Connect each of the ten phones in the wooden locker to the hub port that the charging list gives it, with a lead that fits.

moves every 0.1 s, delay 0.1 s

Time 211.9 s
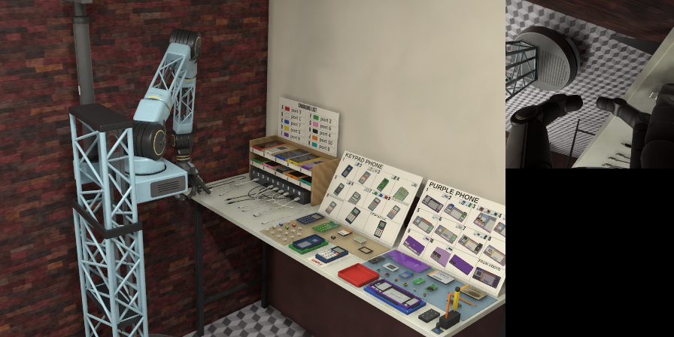C520 R426765857507598482560510580021t500476658i530623658m500521660r470623659e431585840

hold
hold
R500500500
hold
hold
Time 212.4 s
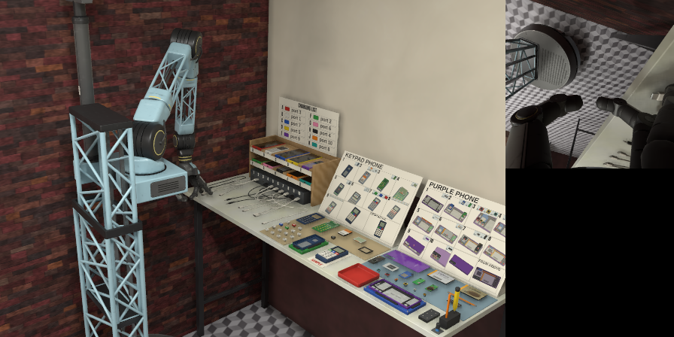C520 R428765856507598482560510579021t500476658i530625657m500521660r470623659e431585839

R499495501
R498490502500502499500
R500487504500510499500
R503487508501521498500e506492492
R510487517502533496500
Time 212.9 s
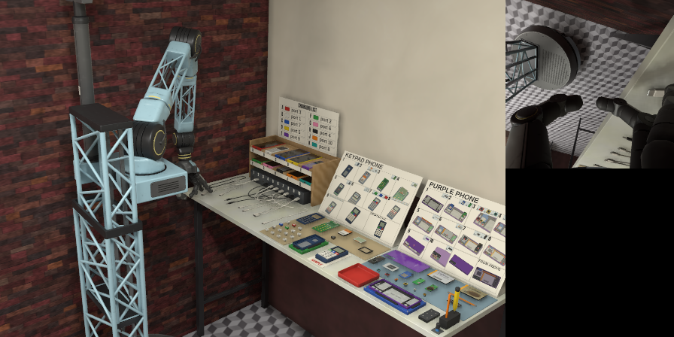C520 R428761857507598481567509574021t500476658i530625657m500521660r470623659e432582837

R515487526502542495500
R518489534502547495500
R520492537501547495500
R522494539501547495500
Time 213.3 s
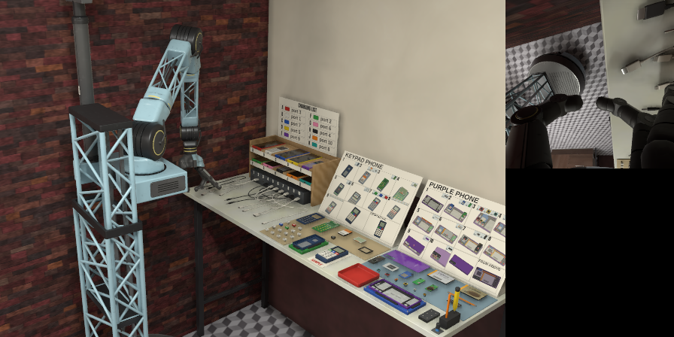C520 R433756868503598481597502525021t500476658i530625657m500521660r470623659e432582837

R521496540501546495500e501512509
R520500537500543495500e500515511
R518503531500536495500e498516513
R513510522500524497500e498517513
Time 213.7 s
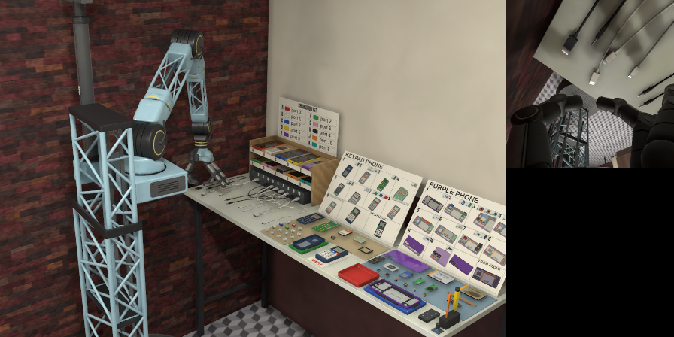C520 R442755883498598480593495463021t500476658i530625657m500521660r470623659e432587841

R508514514500513498500e500516511
R504515504500505499500
R501509499
R498505496501500500500
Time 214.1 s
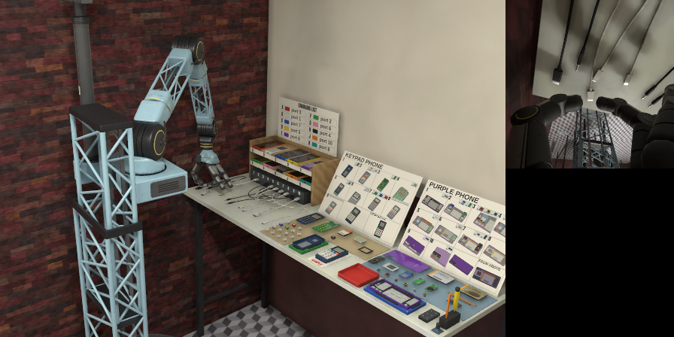C520 R445760888497598480585492447021t500476658i530625657m500521660r470623659e432593844

R498502497
R500501498
R500501499
hold
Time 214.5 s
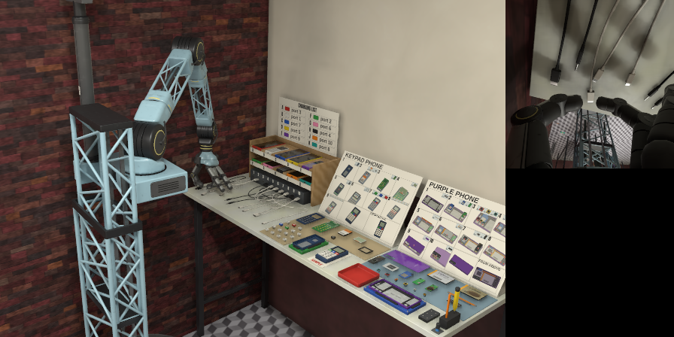C520 R444761887497598481585493447021t500476658i530625657m500521660r470623659e432593844

hold
hold
R501506498500499500500
R502512496500498499500
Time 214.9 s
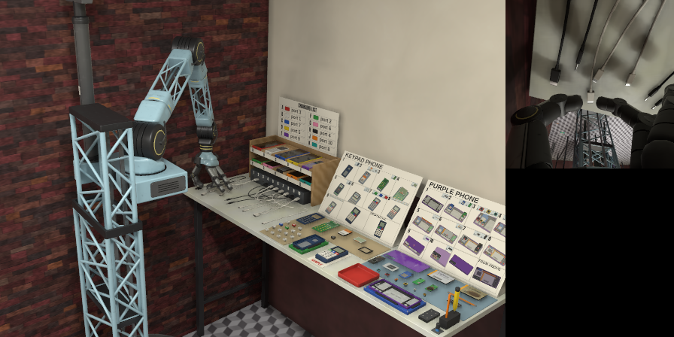C520 R444762887497598481585493447021t500476658i530625657m500521660r470623659e432593845

R502515496
R501511498501499500500
R501507499
R501504499t500502500m500498500r500502498
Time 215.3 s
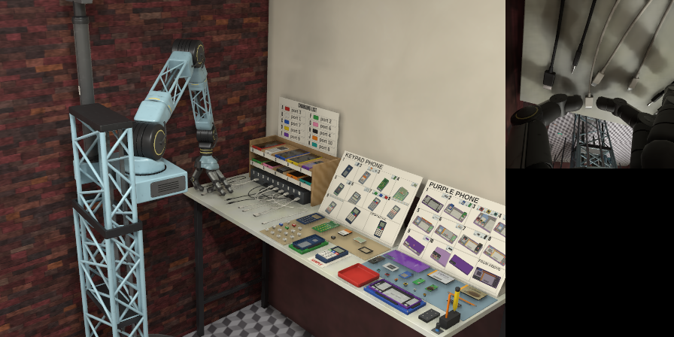C520 R445767885498598481586492449021t500476658i530625657m500521660r470623659e433596846

R500502500t500505500m500495500
Rt500505500m500495500
Rt500504500m500495500
Rt500504500m500495500
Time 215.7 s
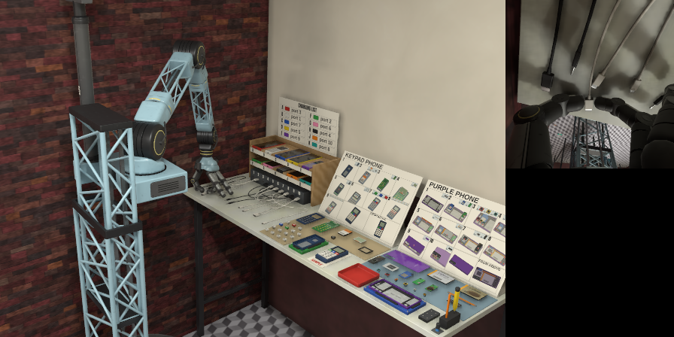C520 R445768885498598482586493449012t500481658i530625657m500516660r470622660e433597847

Rm500495500
Rt500504500m500498500
Rt500502498i500498502m500494497r500502498
Ri500495505r500499500
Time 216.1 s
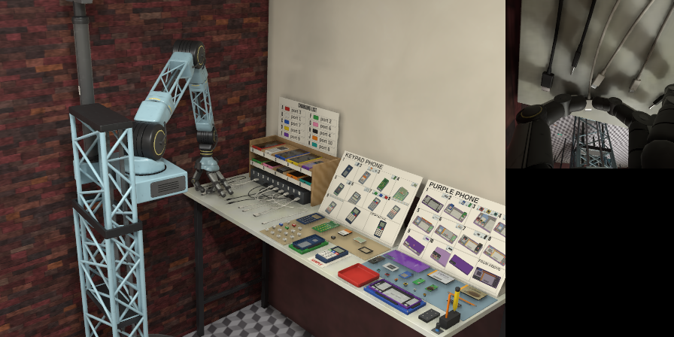C520 R445767885498598482586493449007t500483659i530625657m500514661r470622660e433596847

Rt500503497m500493496r500499501
Rt500504498m500493497r500499501
Ri500497502m500492496r500499500
Rt500505498i500498501m500491496r500498501
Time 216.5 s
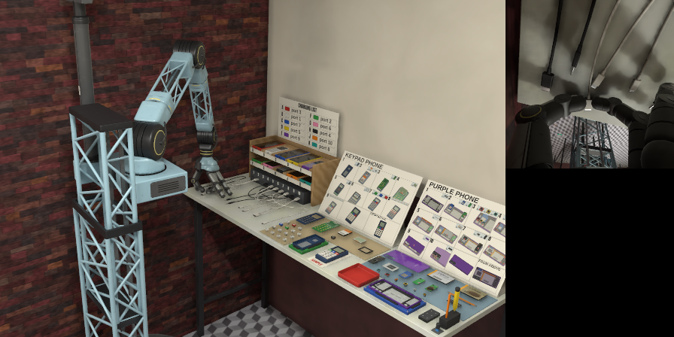C520 R445767885498598482586493449007t500482658i530618663m500513660r470619662e433597847

Rt500506497i500499501m500491495r500497502
Ri500501499m500490495r500493505
Rt500507496i500502499m500489494r500492505
Rr500493505
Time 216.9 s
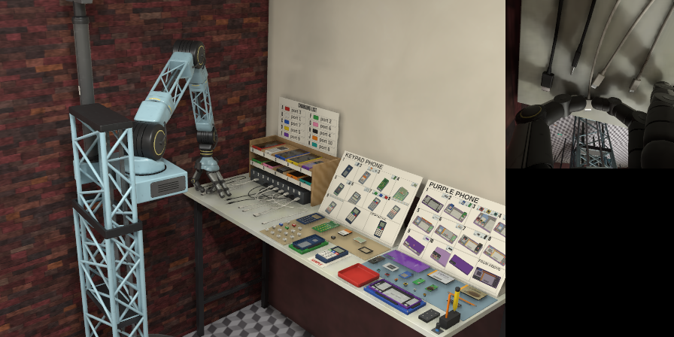C520 R445767885498598482586493449007t500482658i530614666m500513661r470613666e433596847

R500499500t500508496i500496502m500488493r500493504
R500496500i500496503m500487493r500494504
R500493500t500509495i500495504m500486492r500495503
R501487500500495500500i500493504r500495503
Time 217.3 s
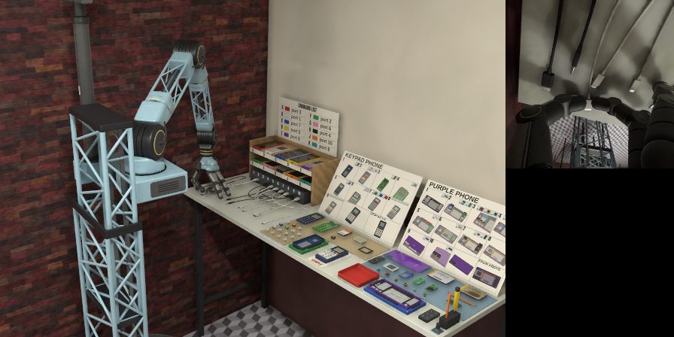C520 R445767885498598482586493449007t500482658i530612668m500513661r470605671e433595846

R503479500502485502500i500498502m500485491r500496502
R508472501504472504500
R516469502505461505500t500510494m500484491r500496502
R522473504505455505500i500503498r500496502
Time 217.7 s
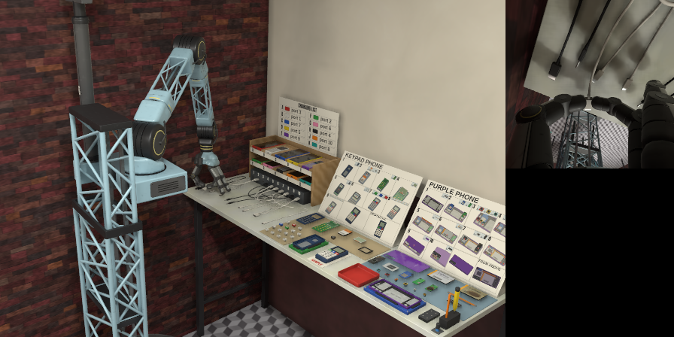C520 R447758886499599485596497473007t500482658i530606671m500513660r470600674e438588839

R526479506505453505500e540488474
R530486507505452504500i500501499r500497501e543495476
R533491507505452503500e543500477
R534496508505452502500
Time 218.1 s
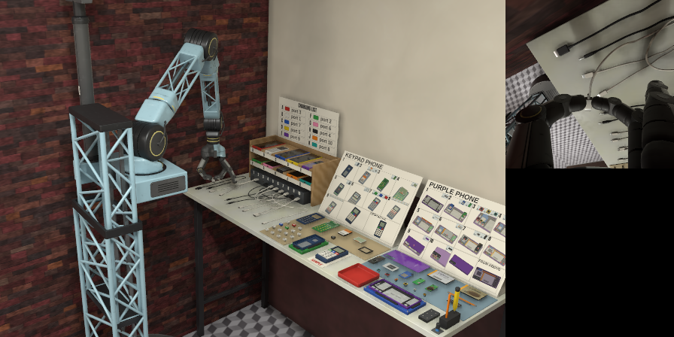C520 R456751888500600491595503530007t500482658i530606671m500513661r470596676e449584832

R535499509505452501500
R538502509505452500500
R539505510505452499500
R538507510505452498500e542519481
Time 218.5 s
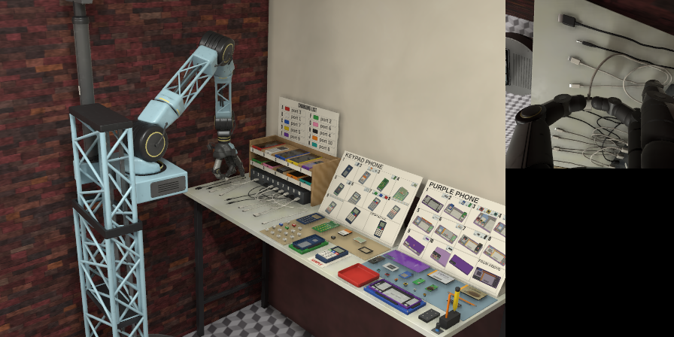C520 R472750892502600500548499588007t500482658i530603673m500513661r470595676e469589822

R538509511505453497500e541522481
R538510511505454496500e539524482
R538513512504455495500e536527483
R536514513504456494500
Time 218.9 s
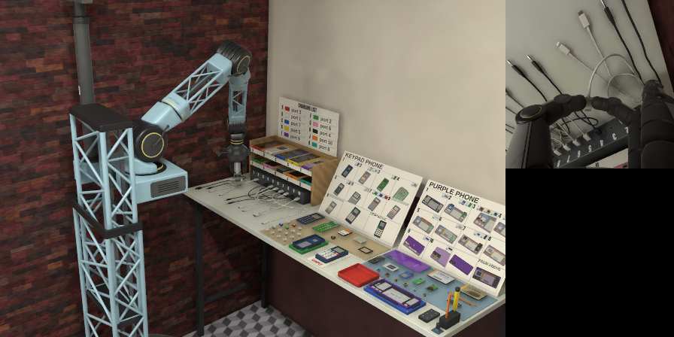C520 R485753896503600507492494599007t500482658i530603673m500513661r470595676e481596816

R534515513504459494500
R529514512503466495500
R525514511503475496500
R519512511502484497500
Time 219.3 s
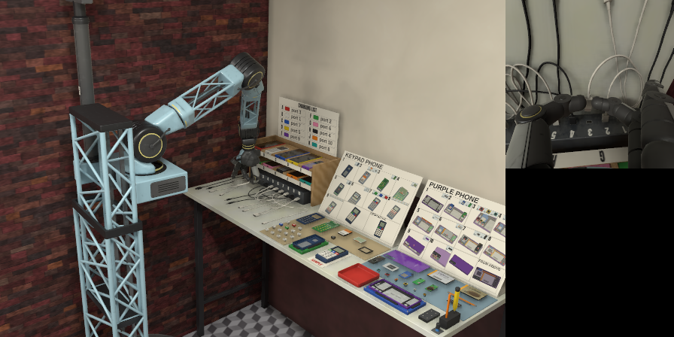C520 R500760901504599514436492576007t500482659i530603673m500513661r470595676e495611810

R513506508
R507502506501498499500
R504499504
R503500502
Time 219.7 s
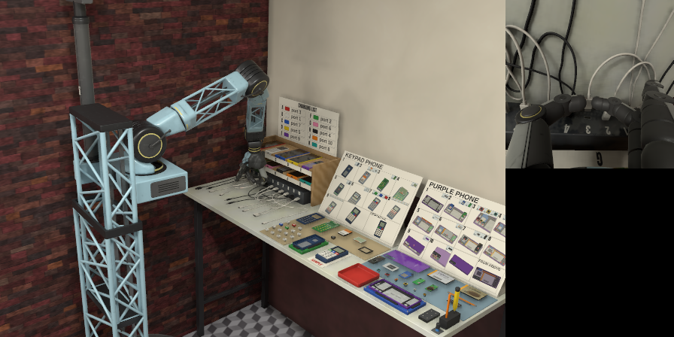C520 R505762904504599515428492569007t500482659i530603673m500513661r470595676e497614809

R502500501
hold
hold
R502499504498500499500
R504498507497500498500
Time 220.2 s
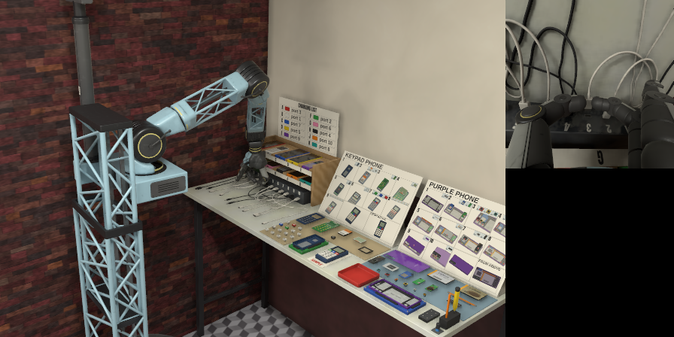C520 R506762905505599516428492569007t500482659i530603673m500513661r470595676e497615810

R505499508497499499500
R505500505
R505500502
R504499502
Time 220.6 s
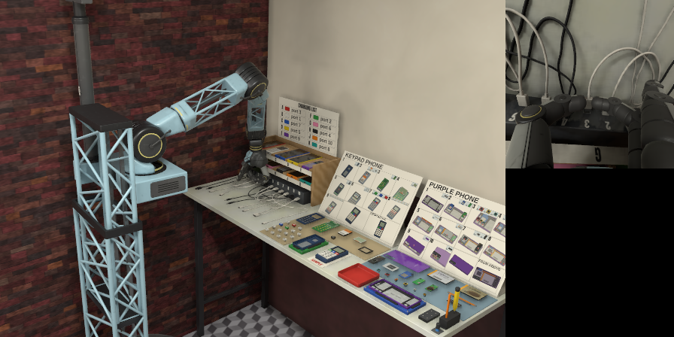C520 R508762907506599512428495569007t500482659i530603673m500513661r470595676e497617812

R503500501
R503500501
R503500500
R503500501
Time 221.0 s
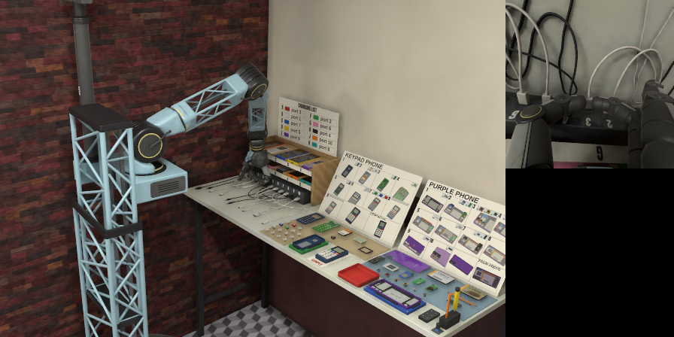C520 R508762908506599512428495569007t500482658i530603673m500513661r470595676e497618812

R503500501
R503500502
hold
hold
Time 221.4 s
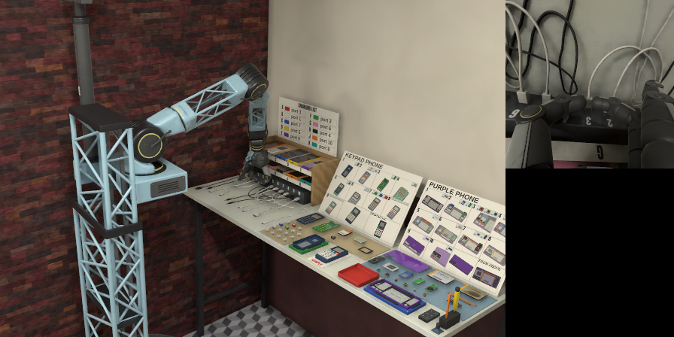C520 R509762908506599512428495569007t500482658i530603673m500513661r470595676e497618812

hold
hold
hold
hold
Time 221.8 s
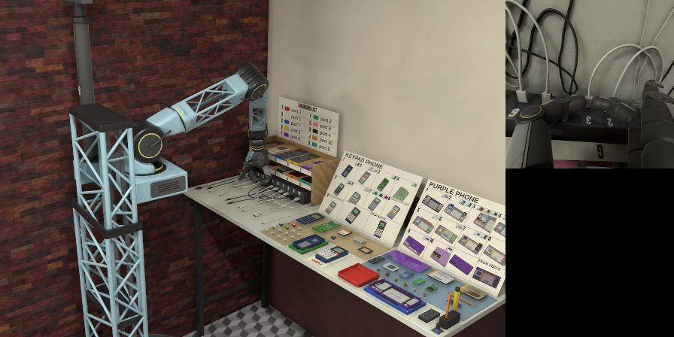C520 R509762908506599513428495569007t500483659i530603673m500513661r470595676e497618812

Rt500515491m500477486
Rt500516490m500476484
R502501501m500475484
R503501501m500475483r500499500
R503501502
R504501503
R505501503
R505501504e503506500
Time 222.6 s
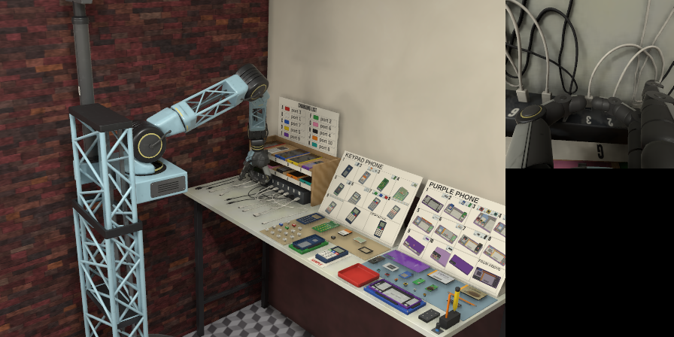C520 R509762909506599512427495569007t500483659i530603673m500513661r470595676e497619812

R505501504e503505499
R501501500500500500500
R500501499500501500500
hold
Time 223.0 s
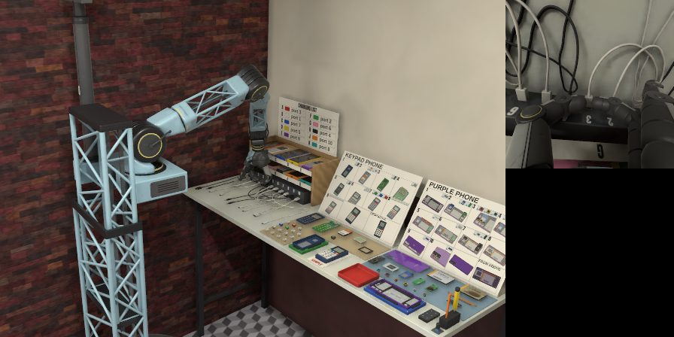C520 R510762909506599513427496568007t500483659i530603673m500513661r470595676e498619812

hold
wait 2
R500500501500502500500
R500501502t500512493i500504498m500482489
Rt500504498i500501499m500493497
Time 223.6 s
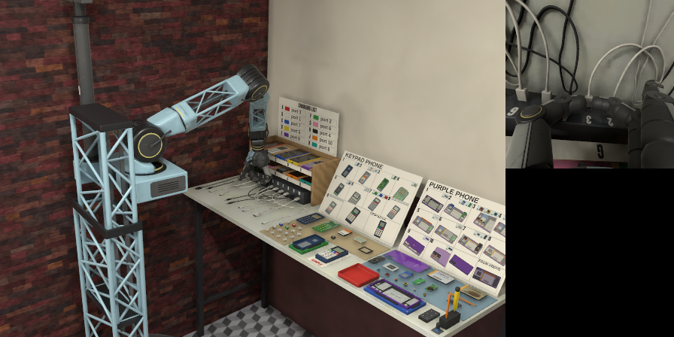C520 R510762909506599513427496568007t500483659i530603673m500513661r470595676e498619812

Rt500499500i500499500m500500501
Ri500499501m500501500
Rt500499500i500496502
Rt500498500m500502499
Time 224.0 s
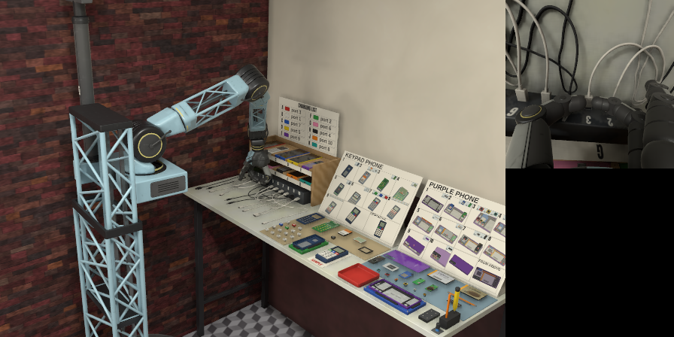C520 R509762909506599513427495568007t500482658i530604673m500513661r470595676e498619812

Rt500496500i500503498m500504500r500504498
Rt500495500m500504500r500505498
Rr500506497
Rt500496501r500505498
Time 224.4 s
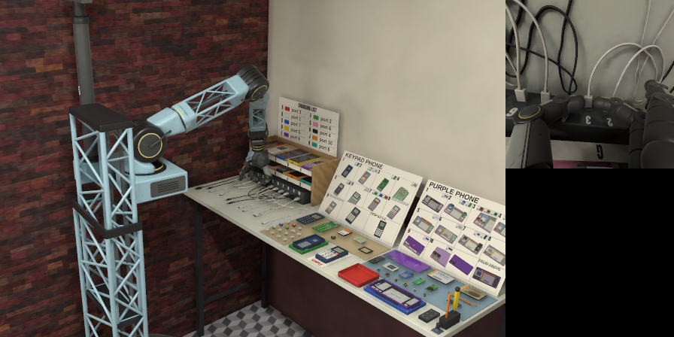C520 R509762909506599513427496568014t500479658i530605672m500517661r470597675e497619812

R499500500r500504498
R494502496499504496500
R488504492499506492500t500502500i500516488m500497499r500527482
R488504494499505493500t500506500i500519485m500495499r500524484
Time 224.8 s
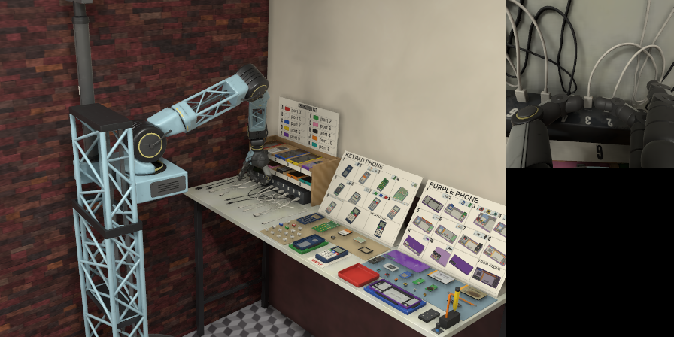C520 R509762908508599512428497570016t500478658i530605672m500517661r470601673e496618813

hold
Rt500505500
Rt500504500
Rt500500499i500500501m500497498r500499500
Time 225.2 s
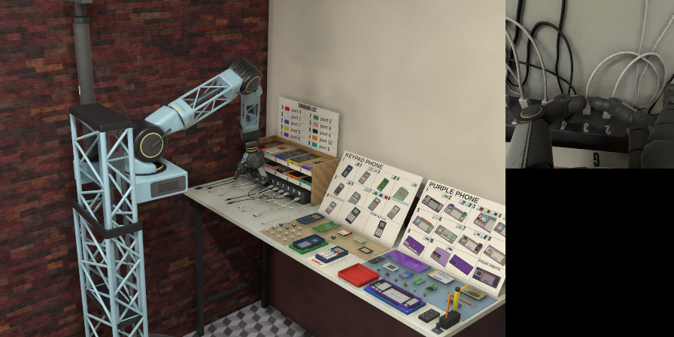C520 R507764907514598511432502573006t500483658i530624657m500513660r470624657e490613818

Rt500500499i500501500m500499500r500500499
Rt500500499m500499500r500501499
Rt500503499i500497503m500496498r500498502
Rt500506497i500493506m500491495r500494505
